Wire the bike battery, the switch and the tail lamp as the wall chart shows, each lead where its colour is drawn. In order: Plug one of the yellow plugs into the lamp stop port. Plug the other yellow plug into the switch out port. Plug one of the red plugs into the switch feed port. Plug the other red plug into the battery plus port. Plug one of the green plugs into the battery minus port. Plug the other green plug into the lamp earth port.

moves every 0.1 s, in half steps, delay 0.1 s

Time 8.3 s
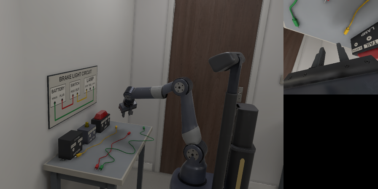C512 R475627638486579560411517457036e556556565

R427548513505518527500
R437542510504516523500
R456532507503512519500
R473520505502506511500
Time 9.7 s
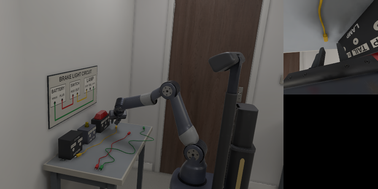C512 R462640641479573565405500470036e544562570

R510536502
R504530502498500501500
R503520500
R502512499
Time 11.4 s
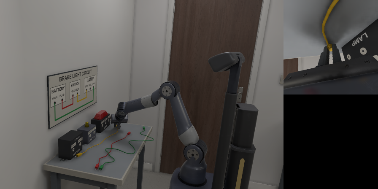C512 R465643641473573562408499460012e547560570

R553460491500464500500
R565462486500464500500
R576466484500464500500
R583470483500466500500
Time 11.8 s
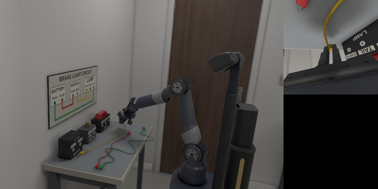C512 R476636639458573554420499440012e565553564

R586476484500470500500
R586480483500472500500
R579484484500476500500
R569488485499480498500
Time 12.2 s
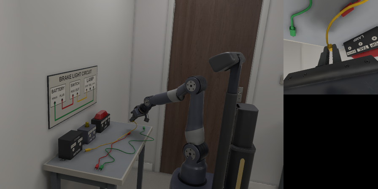C512 R494631636447572545435499424012e580550555

R546494489499486498500
R527496495500492500500
R511498498
hold
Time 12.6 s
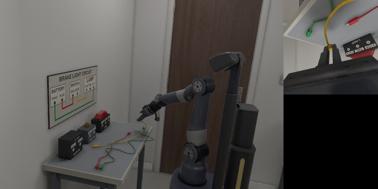C512 R503629634444572540442499419012e584550551

R500500500
hold
R497500500
R483498502500496500500
R462498501500492500500
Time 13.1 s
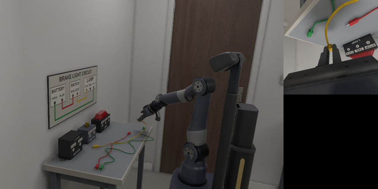C512 R503629634444572540442499419012e583550552

R438498498500488500500
R418500491500486500500
R413504482500484500500
R413508472500482500500
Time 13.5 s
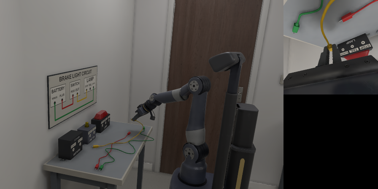C512 R489629632441573534450500414012e576551559

R416510464500482500500
R421514460500482500500
R424518458500480503500
R424522458500480503500
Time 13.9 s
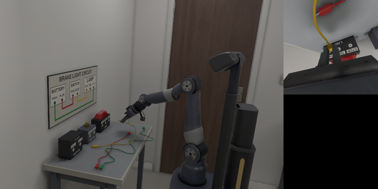C512 R468633623436573525463500407012e567553564

R430522462500480500500
R441520474500480500500
R458516486498486501500
R475510495500492500500
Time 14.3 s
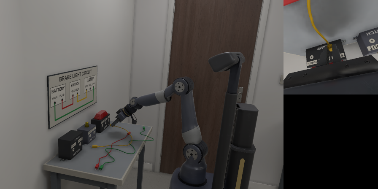C512 R455638618434573516476500403012e558556568

R490504501500498500500
R498500501
hold
hold
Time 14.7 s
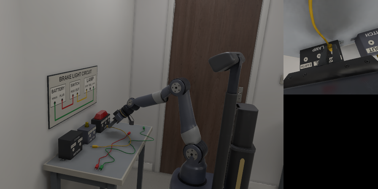C512 R454638618433573516477500403012e556556568

hold
hold
hold
R503496500
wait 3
R489498502
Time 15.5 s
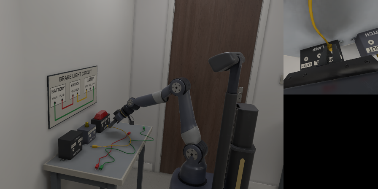C512 R454638618433573516477500403012e557556568

R478496506
R478498506
R485498505
R490498504
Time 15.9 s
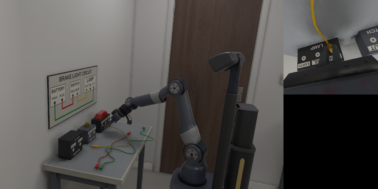C512 R450638619434573516477500403012e554557570

R490498504
R489500502
R487498503
R489498502
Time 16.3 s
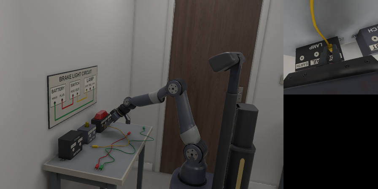C512 R448638619434573515477500403012e552558570

R487498503
R484498503501500504500
R483498504
R480498504502500506500
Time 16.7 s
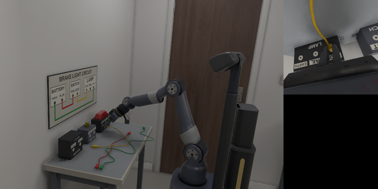C512 R446638620434573515477500403012e551559571

R480498504
R480498504
hold
hold
R493498501501500504500
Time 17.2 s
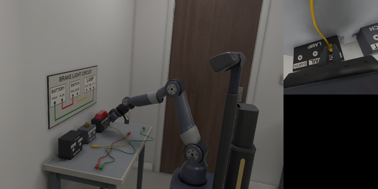C512 R446638620434573516477500403012e550559571

R503498500500500500500
R504498499
hold
hold
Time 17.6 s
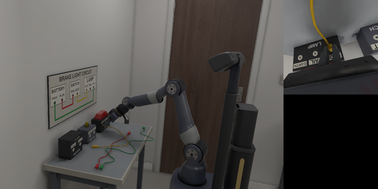C512 R446638620434573516477500403012e551559571

R503498497500500500512
hold
hold
hold
R509492495500498500500
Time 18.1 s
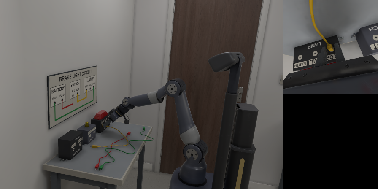C512 R446638619434573516477500403024e551558571

R521480482500496500500
R525472455500494500500
R520472422500490500500
R509478400500486500512
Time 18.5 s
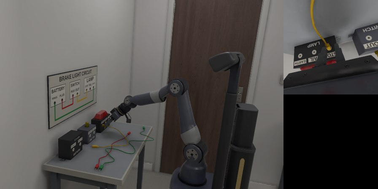C512 R450633610433573513482500402024e558555565

R498486393500486500500
R489492393500488500500
R485498394499490498500
R482502397499488498500
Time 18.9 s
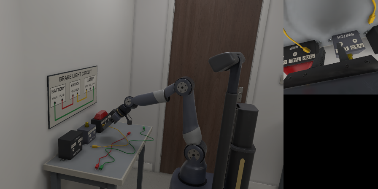C512 R448631586433574507490500400036e561553558

R479506396500488500500
R479510402500488500500
R479514412498486501500
R483514435497486500500
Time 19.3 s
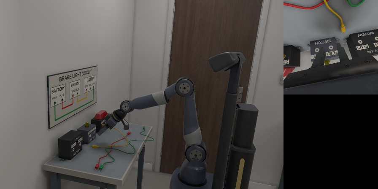C512 R444633565432574500500500400036e559554554

R491514463499490498500
R496510483500492500500
R500504494
hold
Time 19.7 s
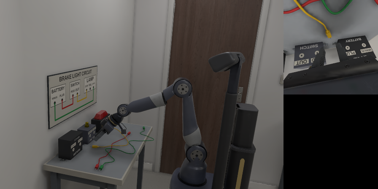C512 R442636559433574496506500400036e557554554

hold
hold
R500508500
R500520500
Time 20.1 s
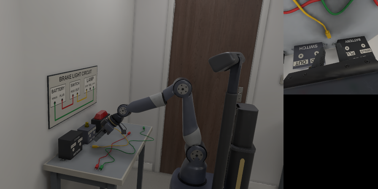C512 R442637559433574496506500400036e557554554

R500534500
R499540498500498503500
R499536498
R501530502
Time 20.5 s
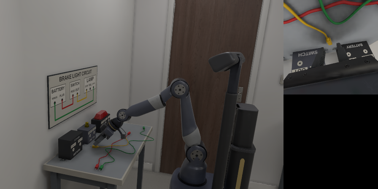C512 R442644559432573496506500400036e553556554

R501520502
R501512502
hold
hold
